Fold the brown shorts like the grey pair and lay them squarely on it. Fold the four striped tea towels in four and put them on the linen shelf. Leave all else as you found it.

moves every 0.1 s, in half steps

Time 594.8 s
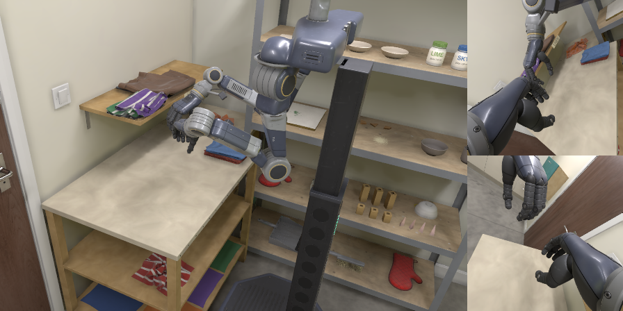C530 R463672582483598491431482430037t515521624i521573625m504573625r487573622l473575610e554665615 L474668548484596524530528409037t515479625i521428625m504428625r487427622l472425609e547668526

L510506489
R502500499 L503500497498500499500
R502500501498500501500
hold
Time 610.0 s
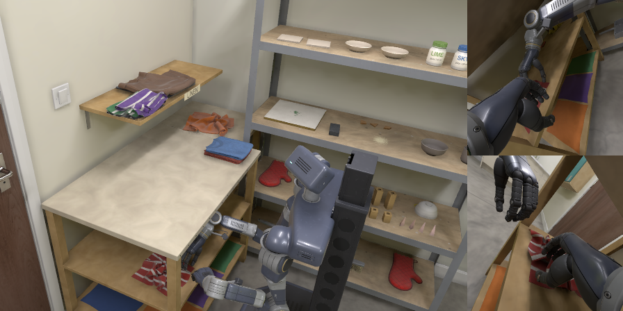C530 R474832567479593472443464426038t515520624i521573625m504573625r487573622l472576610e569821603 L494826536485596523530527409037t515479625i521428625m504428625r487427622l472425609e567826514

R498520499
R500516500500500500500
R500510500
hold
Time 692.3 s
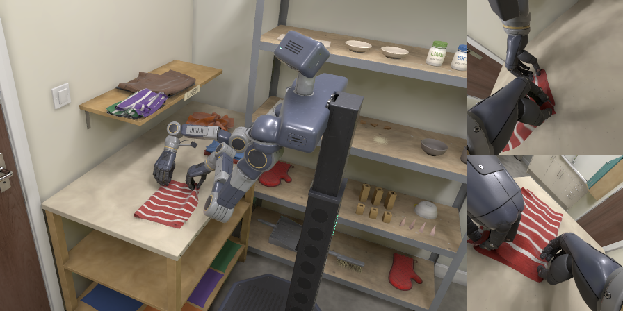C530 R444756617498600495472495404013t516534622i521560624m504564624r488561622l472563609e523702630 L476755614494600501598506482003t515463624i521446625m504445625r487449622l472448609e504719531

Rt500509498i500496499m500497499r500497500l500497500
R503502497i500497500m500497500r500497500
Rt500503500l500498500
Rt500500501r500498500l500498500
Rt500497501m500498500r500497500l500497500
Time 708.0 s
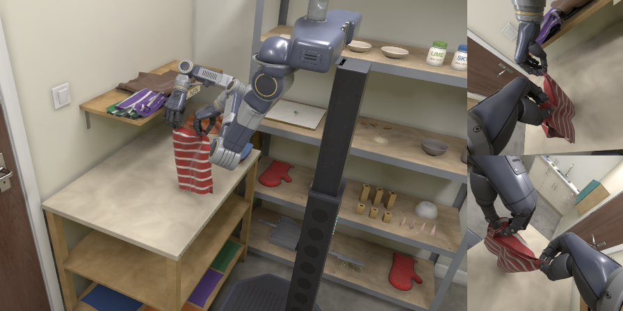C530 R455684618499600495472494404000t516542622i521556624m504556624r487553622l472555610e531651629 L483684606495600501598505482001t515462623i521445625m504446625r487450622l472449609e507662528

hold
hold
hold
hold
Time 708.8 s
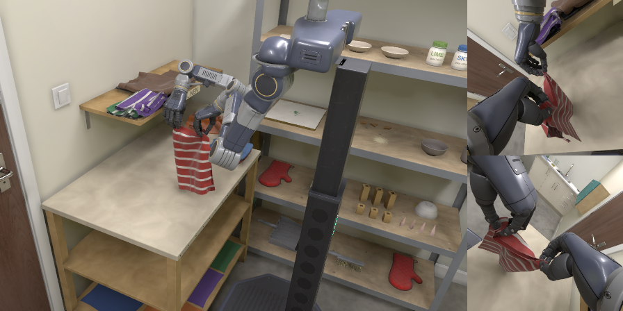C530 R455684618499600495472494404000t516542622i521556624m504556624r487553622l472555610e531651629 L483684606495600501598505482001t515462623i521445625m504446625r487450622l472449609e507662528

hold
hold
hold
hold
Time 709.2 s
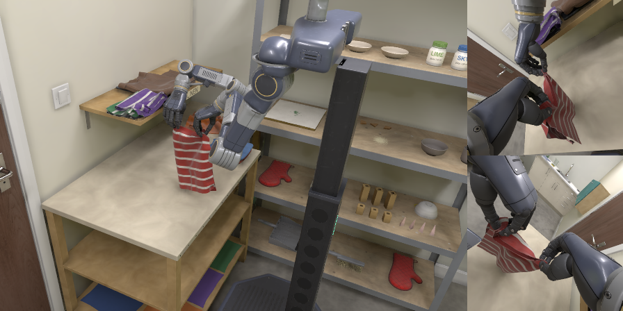C530 R455684618499600495472494404000t516542622i521556624m504556624r487553622l472555610e531651629 L483684606495600501598505482001t515462623i521445625m504446625r487450622l472449609e507662528

hold
hold
hold
hold
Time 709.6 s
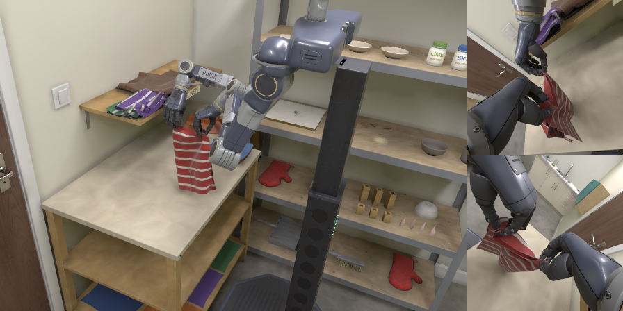C530 R455684618499600495472494404000t516542622i521556624m504556624r487553622l472555610e531651629 L483684606495600501598505482001t515462623i521445625m504446625r487450622l472449609e507662528

hold
hold
hold
hold
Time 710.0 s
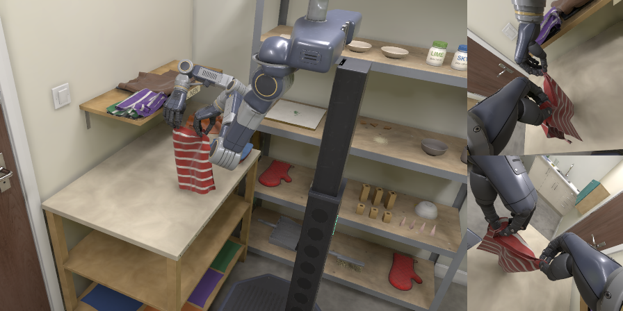C530 R455684618499600495472494404000t516542622i521556624m504556624r487553622l472555610e531651629 L483684606495600501598505482001t515462623i521445625m504446625r487450622l472449609e507662528

hold
hold
hold
hold
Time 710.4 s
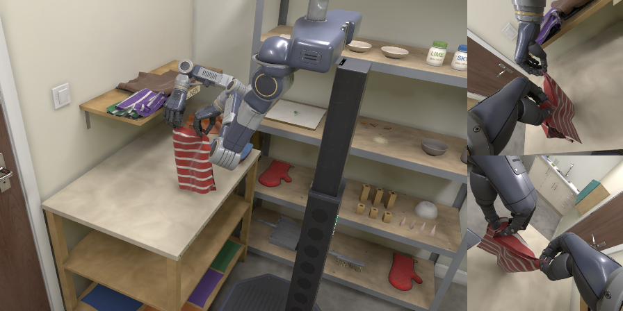C530 R455684618499600495472494404000t516542622i521556624m504556624r487553622l472555610e531651629 L483684606495600501598505482001t515462623i521445625m504446625r487450622l472449609e507662528

hold
hold
R498496478500506500500 L501496479500504500500
R495492456500514500500 L499494455500506500500
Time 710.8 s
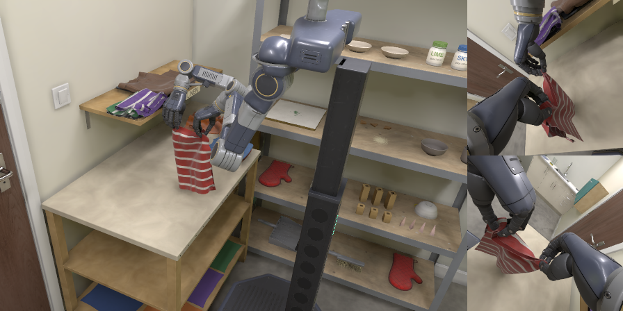C530 R455683615499600494469494405000t515542622i521556624m504556624r487553622l472555610e532652628 L483683604495600501598505481001t515462623i521445625m504446625r487450622l472449609e508663526

R495488435500520500500 L497490433500510500500
R494484423501526502500 L496488420500514500500
R499486434501528502500 L497490424500516500500
R507488455500528500500 L496490439500516500500
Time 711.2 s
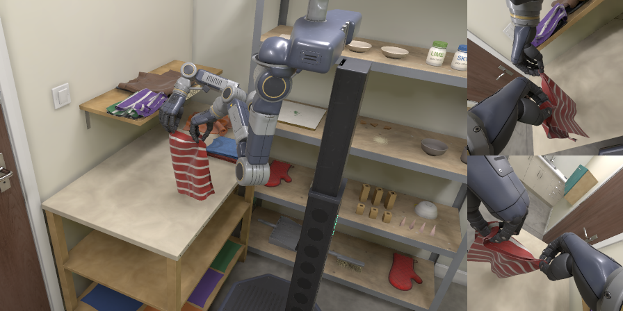C530 R454681601497600495451495413000t515542622i521556624m504556624r487553622l472555610e536656622 L482681588496600502595505470001t515462623i521445625m504446625r487450622l472449609e529668514

R515490478500528500500 L496490452500520500500
R519494493500528500500 L497494457501524502500m500503499
R520496497500528500500 L498496461499526502500
R519496493500528500500 L498496461498526501500
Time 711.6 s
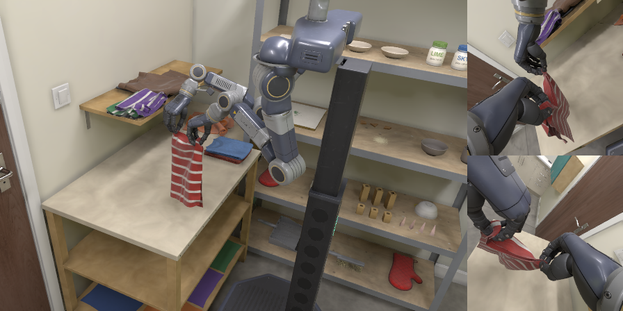C530 R457679599496600496434495425000t515542622i521556624m504556624r487553622l472555610e543660619 L481680579496600503588505454001t515462623i521445625m504447625r487450622l472449609e557666519

R518496491500528500500 L497496464498526501500
R516496492500528500500 L498496468501526502500
R516494492500528500500 L499496471500526500500
R519494493500528500500 L500494475498526501500
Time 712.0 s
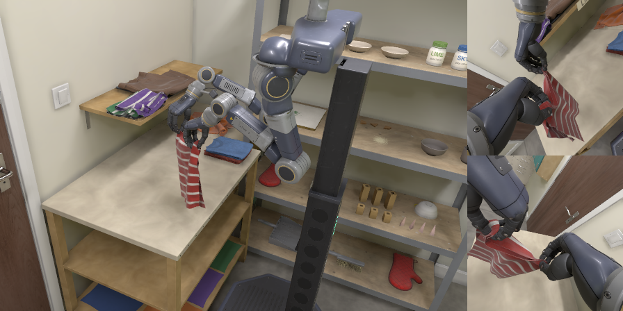C530 R461678597496600497419495442000t515542622i521556624m504556624r487553622l472555610e550663617 L479679572496600504578505437001t515462623i521445625m503446625r487450622l472449609e561665520

R519492495501526502500 L497492480499526502500
R519490495501526502500 L494490485499526502500
R520488497499528504500 L492488486499526504500
R520486497500528506500 L490486484499526504500
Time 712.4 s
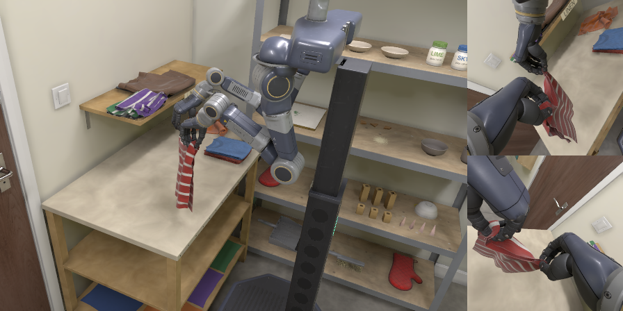C530 R464676596492600498409492460000t515542622i521556624m504556624r487553622l472555610e556666615 L477677569494600504563507423001t516462623i521445625m503447625r487450622l472449609e557666520

R522484498499526504500 L488484487499526504500
R523482500499526504500 L485482490500526506500
R522480505500528506500 L484478494498526507500
R520476505498528507500 L482476496497526505500
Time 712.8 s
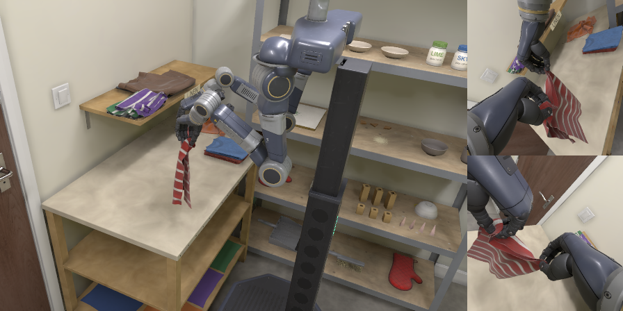C530 R468672597487599499403487480000t515542622i521556624m504556624r487553622l472555610e563667615 L474672567490599504546508412000t516462623i520445625m504447625r487450622l472449609e548668519

R517474508497528505500 L483474498499524504500
R515472510499526504500 L482470503500524506500
R512464513503524510500 L484464508501522510500
R510456516504522514500 L483456515504520514500
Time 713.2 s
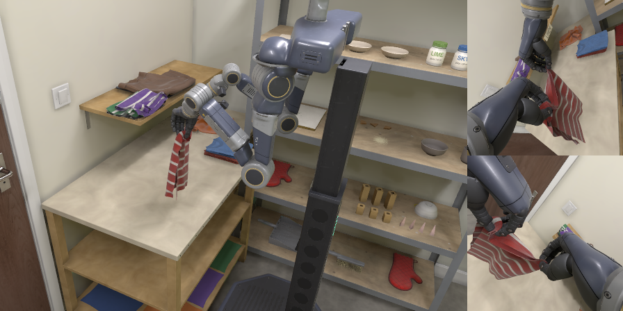C530 R471665599481598502402481499000t515542622i521556624m504556624r487553622l472555610e565668614 L469665568485599506529511405000t516462623i520445625m504447625r487450622l472449609e534669516

R510446522504522515500 L479446524505520517500
R509436527505522517500 L478436533505518517500
R506430531505522517500 L477430539505518517500e406478481
R503428534505520517500 L476426542506518517500
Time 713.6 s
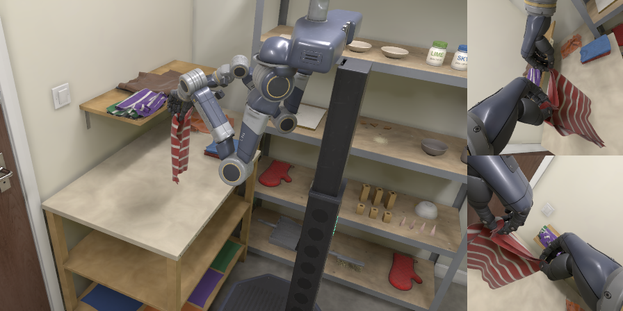C530 R471651606469595509406468515000t515542622i521556624m504556624r487553622l472555610e563667614 L463651576473596513513517402000t516461623i520445625m504447625r487450622l472449609e516665512

R501428535507514519500 L478428541507512519500
R499430537508510521500 L480430542509508520500
R497430542508506521500 L485430545509504520500
R494428547509504520500 L488428549509502520500
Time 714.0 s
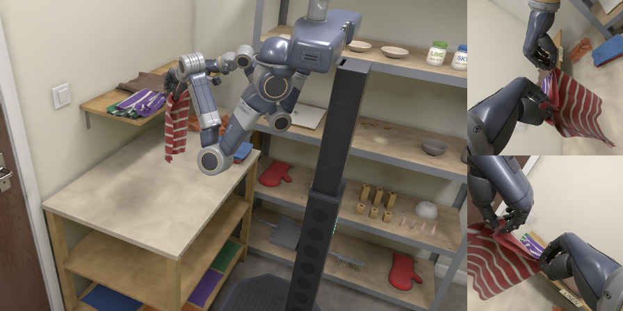C530 R470635615456588516414453519000t515542622i521556624m504556624r487553622l472555610e558666613 L458635586461590520505524403000t516461623i520445625m504447625r487450622l472449609e499659513

R488430551509504520500 L487430551509504520500
R485434552508504521500 L483432552510504522500
R481438555508504523500 L479436553510500522500
R482440556510502522500 L479442555512498522500
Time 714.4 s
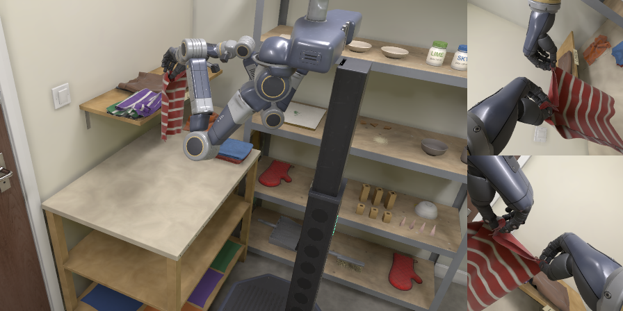C530 R465620627443579523423439518000t515542622i521556624m504556624r487553622l472555610e551664615 L452620598447581527499531405000t516461623i520445625m504447625r487450622l472449609e488651519

R480444559510500524500 L480446559514498523500
R478450559510500524500 L478448559512498524500
R483460552508502521500 L482458550509498520500
R487472538506500515500 L489472536508498514500
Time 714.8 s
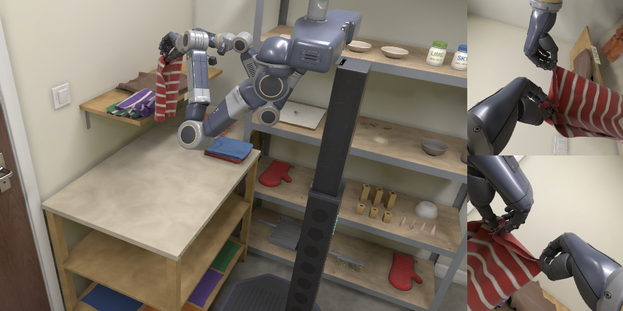C530 R460610639432567528433427513000t515542622i521556624m504556624r487553622l472555610e548663618 L447610610436569532495538408000t516461623i520445625m504447625r487450622l472449609e483646525

R494486518 L496486518
hold
R503498497
hold
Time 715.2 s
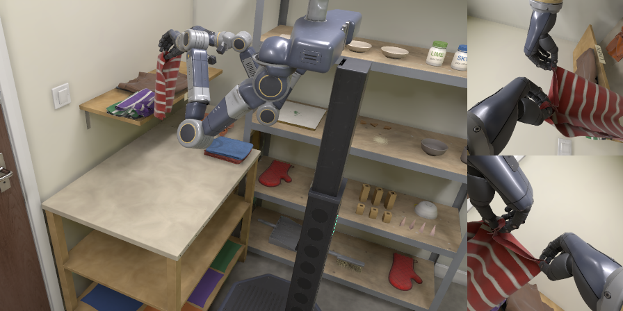C530 R459609641430566529435425512000t515542622i521556624m504556624r487553622l472555610e548663619 L447609612434568533495539408000t516461623i520445625m504447625r487450622l472449609e482645526

L502498499501500502500
hold
R502502501 L502500499
hold
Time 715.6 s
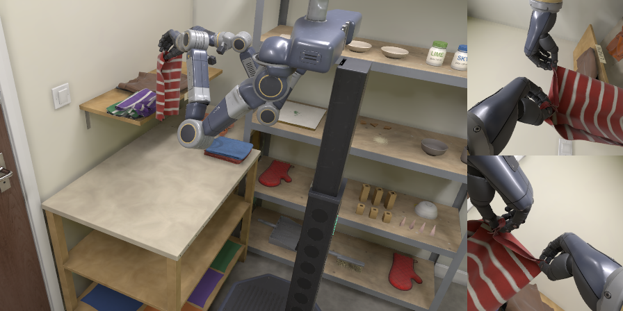C530 R459609641430566529435425512000t515542622i521556624m504556624r487553622l472555610e548663619 L447609612434567533494540408000t516461623i521445625m504447625r487450622l472449609e482645526

hold
hold
hold
hold
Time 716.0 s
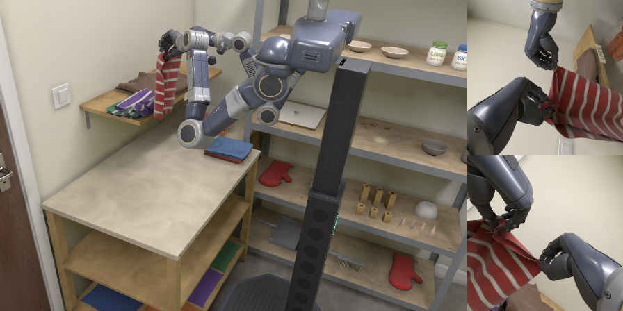C530 R459609641430566529435425512000t515542622i521556624m504556624r487553622l472555610e548663619 L447609612434567533494540408000t516461623i521445625m504447625r487450622l472449609e483645526

hold
hold
hold
hold
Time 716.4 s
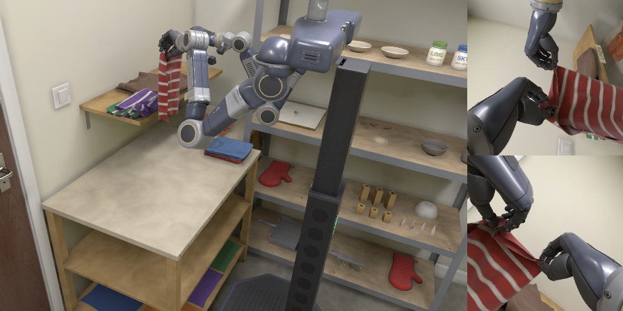C530 R459609641430566529434425512000t515542622i521556624m504556624r487553622l472555610e548663619 L447609612434567533494540408000t516461623i521445625m504447625r487450622l472449609e483645526

hold
hold
hold
hold
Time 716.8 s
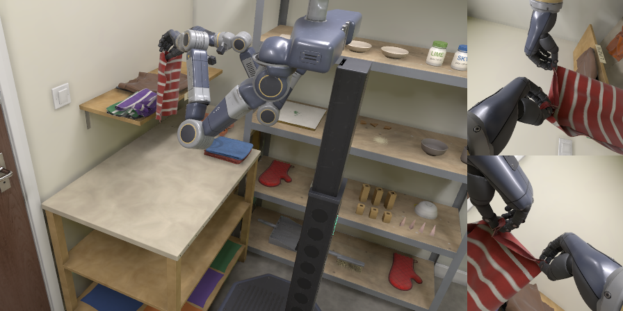C530 R459609641430566529434425512000t515542622i521556624m504556624r487553622l472555610e548663619 L447609612434567533494540408000t516461623i521445625m504447625r487450622l472449609e483645526

hold
hold
hold
hold
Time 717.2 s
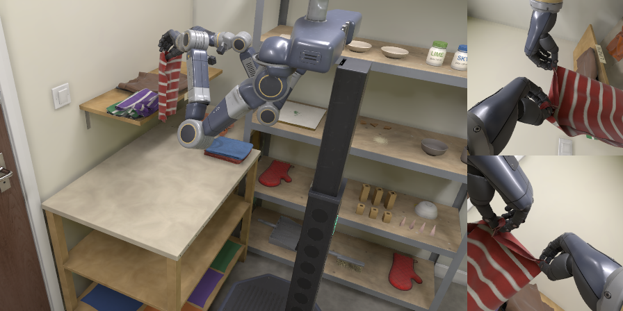C530 R459609641430566529434425512000t515542622i521556624m504556624r487553622l472555610e548663619 L447609612434567533494540408000t516461623i521445625m504447625r487450622l472449609e483645526

hold
hold
hold
hold
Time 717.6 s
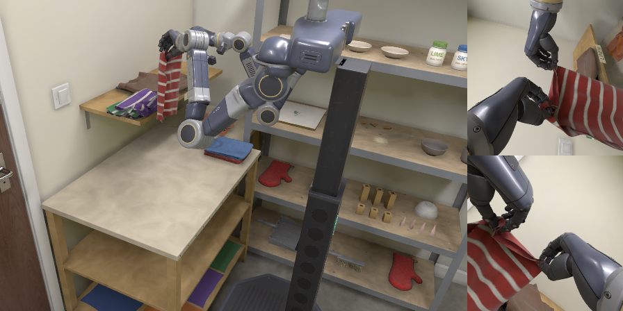C530 R459609641430566529434425512000t515542622i521556624m504556624r487553622l472555610e548663619 L447609612434567533494540408000t516461623i521445625m504447625r487450622l472449609e483645526

hold
hold
hold
hold
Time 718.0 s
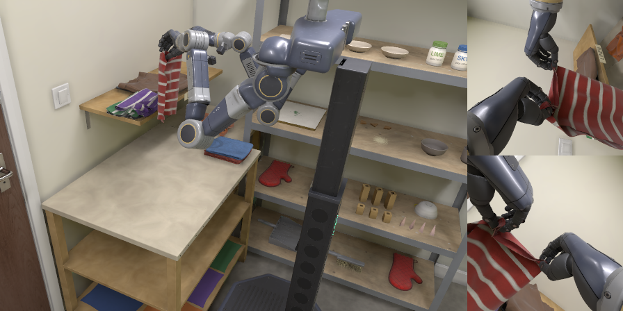C530 R459609641430566529434425512000t515542622i521556624m504556624r487553622l472555610e548663619 L447609612434567533494540408000t516461623i521445625m504447625r487450622l472449609e483645526

hold
hold
hold
hold
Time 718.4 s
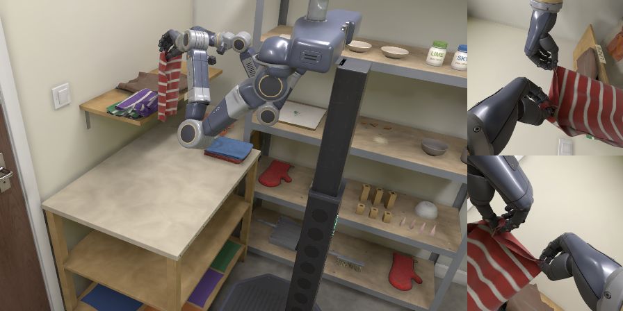C530 R459609641430566529434425512000t515542622i521556624m504556624r487553622l472555610e548663619 L447609612434567533494540408000t516461623i521445625m504447625r487450622l472449609e483645526

hold
hold
hold
hold
hold
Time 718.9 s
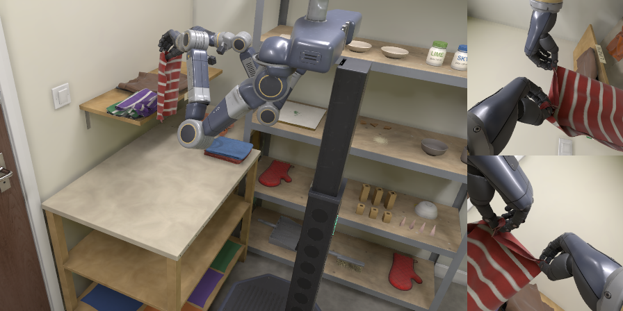C530 R459609641430566529434425512000t515542622i521556624m504556624r487553622l472555610e548663619 L447609612434567533494540408000t516461623i521445625m504447625r487450622l472449609e483645526

R502494508501500502500 L502500508
R498486517 L499500519
R495482528 L495500530501500502500
R490480534501500502500 L491502536
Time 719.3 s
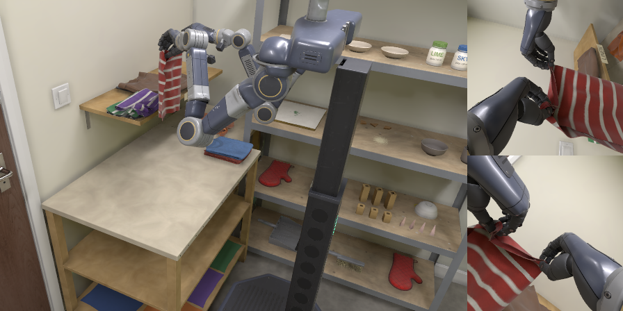C530 R458606645430565529435425512000t515542622i521556624m504556624r487553622l472555610e546661620 L445609617434567533494540408000t516461623i521445625m504447625r487450622l472449609e482644528

R483484529 L483502531501500502500
R477488523 L477500523
R471494516501500502500 L471496516502500501500
R466496513 L466496513
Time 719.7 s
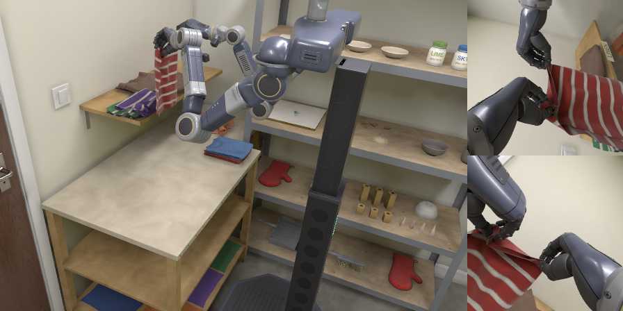C530 R451604651429564529436424512000t515542622i521556624m504556624r487553622l472555610e541659623 L439609622433566534494540409000t516461623i521445625m504447625r487450622l472449609e481642531

R464496514 L464496514
R462496514 L462496514
R463498516e477486500 L463498516
R465500515 L465498515
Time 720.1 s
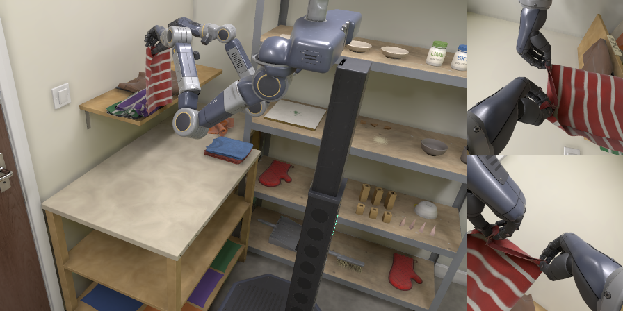C530 R443604654429564529436424512000t515542622i521556624m504556624r487553622l472555610e536656624 L430609626433566534494540409000t516461623i521445625m504447625r487450622l472449609e478639532

R464500514 L467498515
R467498515 L466498513
R467500515 L464500514
R465500515 L465502515
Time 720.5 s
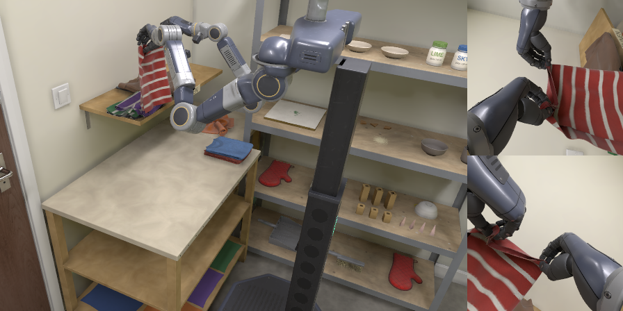C530 R434604658429564529436424512000t515542622i521556624m504556624r487553622l472555610e532653625 L422609629433566534494540409000t516461623i521445625m504447625r487450622l472449609e476635534

R464502514 L465502515
R466502513 L467502515
R467502515 L466502513
R467502515 L466504513
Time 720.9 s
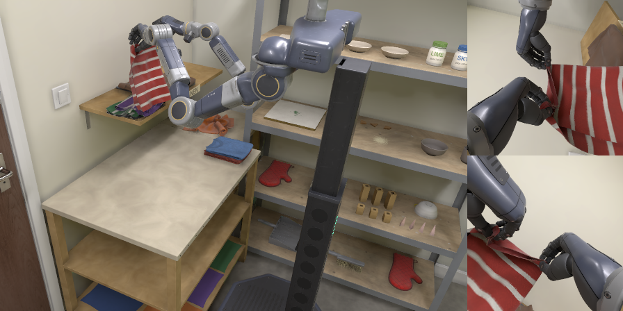C530 R426605661429564529436424512000t515542622i521556624m504556624r487553622l472555610e529650627 L413610633433566534494540409000t516461623i521445625m504447625r487450622l472449609e474632537

R474504511 L474502511
R483502506 L483502506
R493500504 L492500502
hold
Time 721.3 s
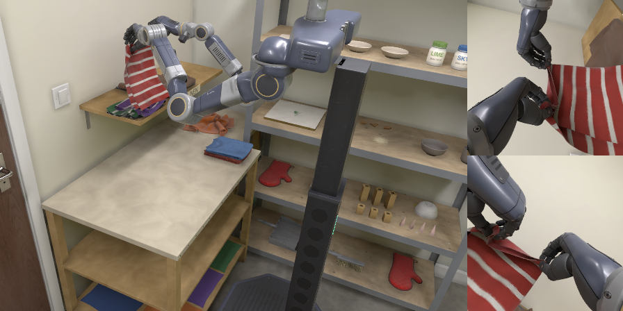C530 R422606663429564529436424512000t515542622i521556624m504556624r487553622l472555610e527648628 L409611634433566534494540409000t516461623i521445625m504447625r487450622l472449609e473629538

hold
hold
L504498499
hold
L504498499
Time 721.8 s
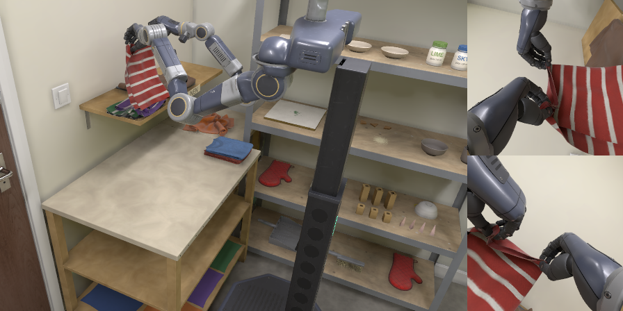C530 R422606663429564529436424512000t515542622i521556624m504556624r487553622l472555610e527648628 L410611634433566534494541409000t516461623i521445625m504447625r487450622l472449609e473629538

hold
hold
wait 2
R492498502 L498500501
R481500507 L490502503
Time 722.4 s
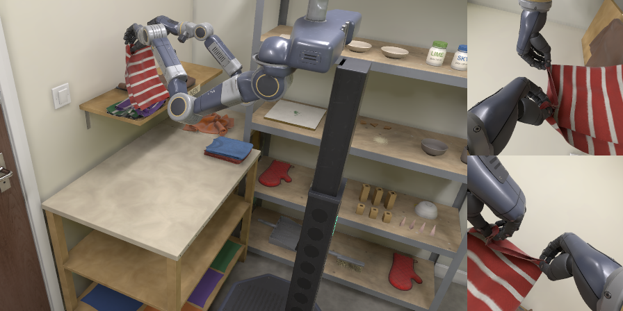C530 R420606664429564529436424512000t515542622i521556624m504556624r487553622l472555610e526647628 L409611635433566534494540409000t516461623i521445625m504447625r487450622l472449609e473629538

R472504511 L481508507
R468510512 L475514509
R470516512 L473520509
R474524511 L474526511
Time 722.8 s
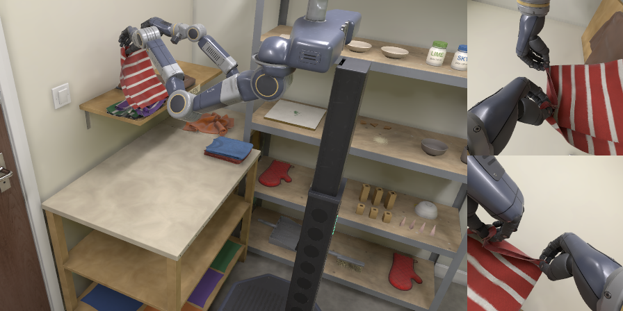C530 R413609667429564529436424512000t515542622i521556624m504556624r487553622l472555610e524644629 L403615637433566534494540409000t516461623i521445625m504447625r487450622l472449609e473628540

R477530508 L474532511
R479534508 L476536510
R480536509 L476536510
R478536510501502502500 L473536509501500502500
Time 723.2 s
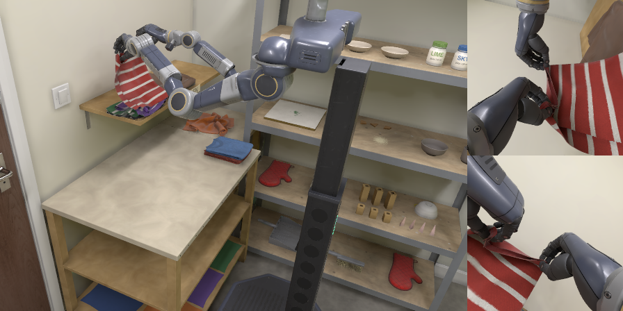C530 R407617669429564529436424512000t515542622i521556624m504556624r487553622l472555610e524644630 L396623640433566534494540409000t516461623i521445625m504447625r487450622l472449609e473627542

R478536510 L476534510
R477536508501500502500 L478534510501500502500
R480538509 L477534508
R482540509501500502500 L481536507501500502500
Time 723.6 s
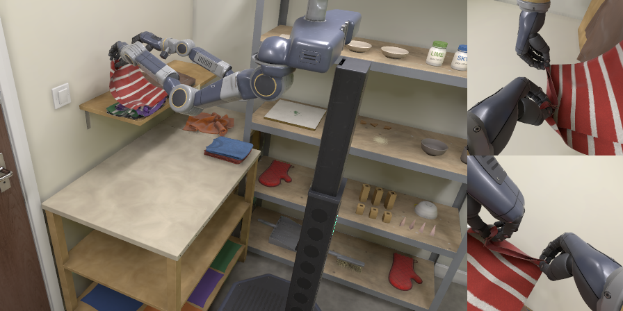C530 R402626671429563530437423512000t515542622i521556624m504556624r487553622l472555610e524644631 L390631642432565534493541409000t516461623i521445625m504447625r487450622l472449609e474625546

R483542506 L485536506
R485540506 L489534505
R498534501499500498500 L500524500498500494500
R515526494499500496500 L513516495495500489500
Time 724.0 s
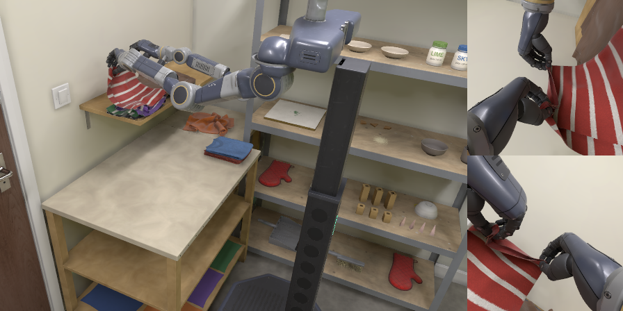C530 R400635673429564530436424512000t515542622i521556624m504556624r487553622l472555610e524644632 L388639644434567533494540408000t516461623i521445625m504447625r487450622l472449609e475624549

R533520485498500494500 L530510488492500484500
R544514480497500495500 L541506481491500480500e494502477
R548514477496500493500 L542506479492498479500
R544516478498500492500 L541510481493500481500
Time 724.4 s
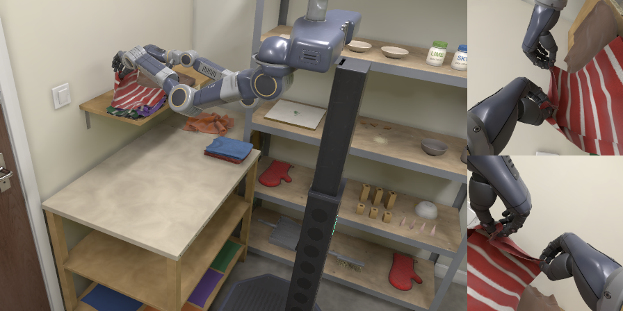C530 R409639668432568528433427514000t515542622i521556624m504556624r487553622l472555610e530650629 L396641640444578529500535406000t516461623i521445625m504447625r487450622l472449609e473625545

R539518484498500492500 L539514482491500482500
R538520486496500493500 L537514484491500482500
R539520484496500493500 L535514485492500479500
R541520483498500492500 L535516485492500479500
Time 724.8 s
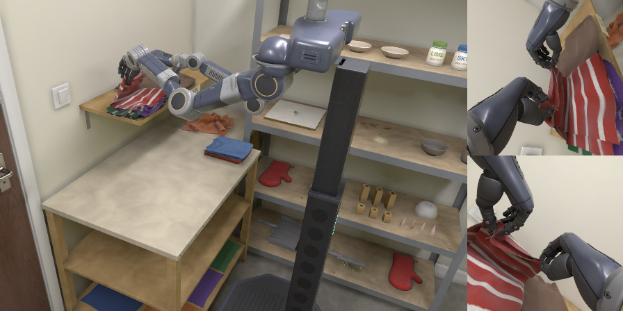C530 R417644665436572527429431515000t515542622i521556624m504556624r487553622l472555610e536655626 L404645637457587524505528404000t516461623i521445625m504447625r487450622l472449609e473627542

R541520483498500492500 L535516485491500482500
R539520484496500493500 L536518486491500482500
R537522484496500493500 L532518488493500481500
R533524485498500494500i500496499 L528518489493500481500
